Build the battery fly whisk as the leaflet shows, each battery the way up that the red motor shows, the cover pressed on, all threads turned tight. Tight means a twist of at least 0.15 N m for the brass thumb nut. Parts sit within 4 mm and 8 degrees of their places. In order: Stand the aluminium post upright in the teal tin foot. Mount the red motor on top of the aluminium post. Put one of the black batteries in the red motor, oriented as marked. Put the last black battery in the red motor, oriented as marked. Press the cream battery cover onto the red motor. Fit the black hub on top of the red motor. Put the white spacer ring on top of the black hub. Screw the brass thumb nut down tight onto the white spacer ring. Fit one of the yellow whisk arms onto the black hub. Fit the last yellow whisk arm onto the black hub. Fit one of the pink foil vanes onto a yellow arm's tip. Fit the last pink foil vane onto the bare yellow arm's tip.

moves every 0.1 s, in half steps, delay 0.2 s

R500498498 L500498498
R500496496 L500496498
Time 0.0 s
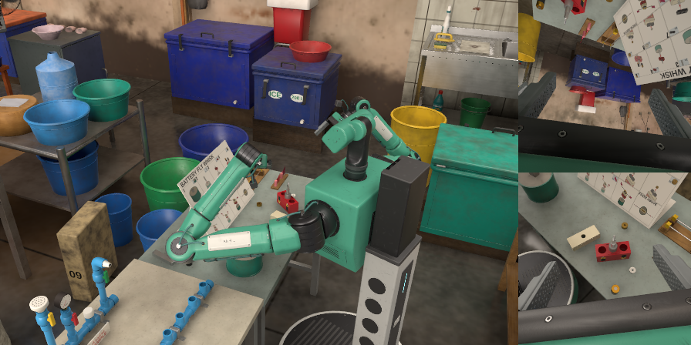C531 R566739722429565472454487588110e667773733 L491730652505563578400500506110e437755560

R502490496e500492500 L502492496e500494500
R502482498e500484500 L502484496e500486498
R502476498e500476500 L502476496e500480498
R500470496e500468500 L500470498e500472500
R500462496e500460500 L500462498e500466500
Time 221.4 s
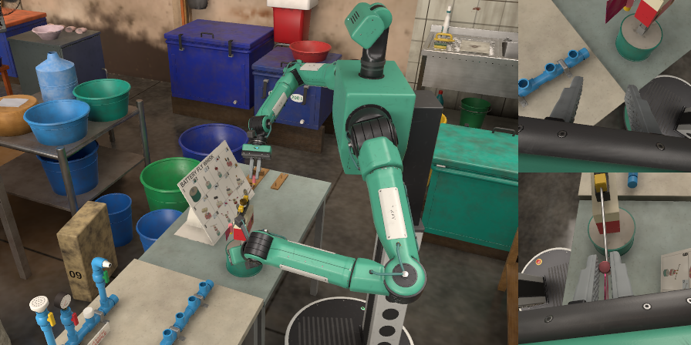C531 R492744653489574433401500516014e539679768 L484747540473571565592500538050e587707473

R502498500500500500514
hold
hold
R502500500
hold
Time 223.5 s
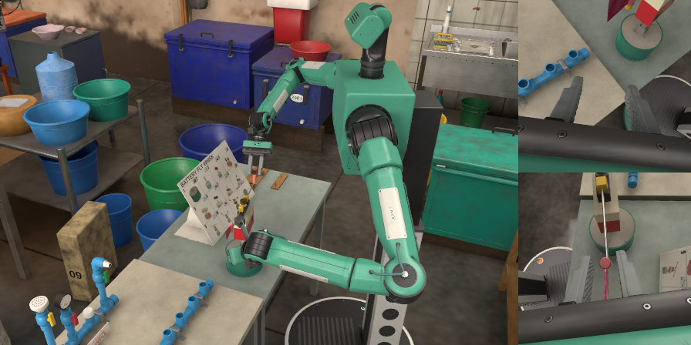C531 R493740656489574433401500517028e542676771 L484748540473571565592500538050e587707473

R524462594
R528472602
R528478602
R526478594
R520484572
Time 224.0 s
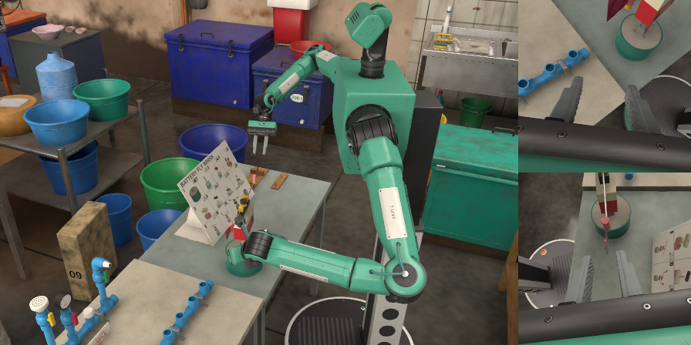C531 R498729677489574433401500517028e564664780 L484747540473571565592500538050e587707473

R512490548
R506496522
R504498506
hold
hold
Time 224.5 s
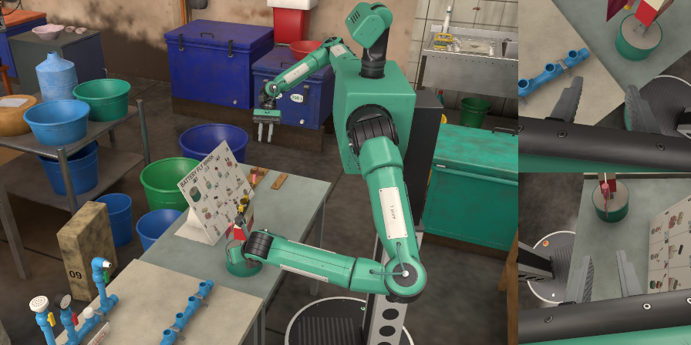C531 R502725694489573433401500517028e580657783 L484747540473571565592500538050e586707473

R502498500
hold
hold
R500498498
hold
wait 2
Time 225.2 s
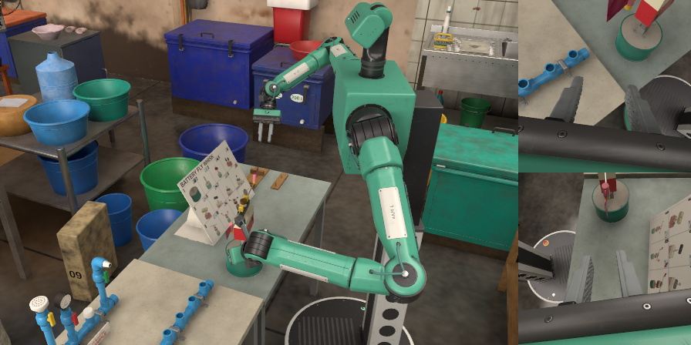C531 R502725694489573433401500517028e580657783 L484747540473571565592500538050e586707473

hold
hold
hold
hold
hold
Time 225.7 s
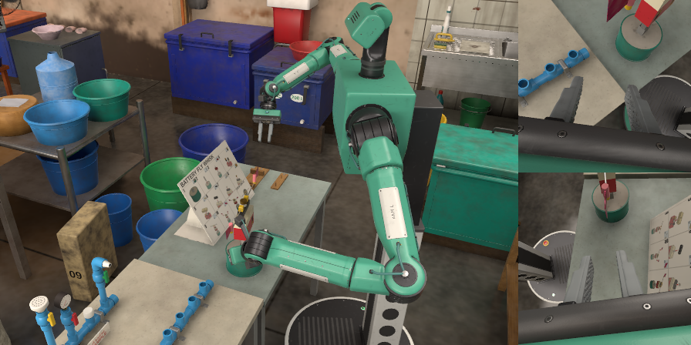C531 R502725694489573433401500517028e580657783 L484747540473571565592500538050e586707473

hold
hold
hold
hold
hold
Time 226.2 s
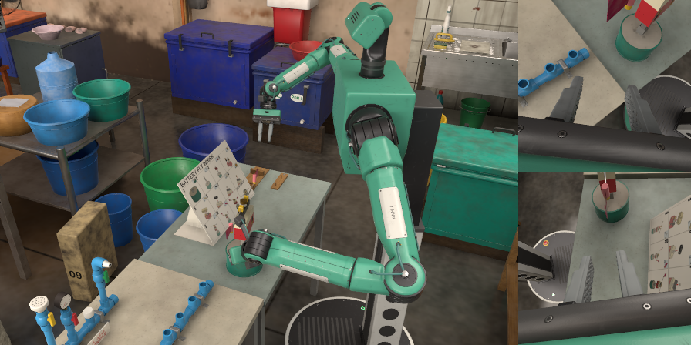C531 R502725694489573433401500517028e580657783 L484747540473571565592500538050e586707473

done
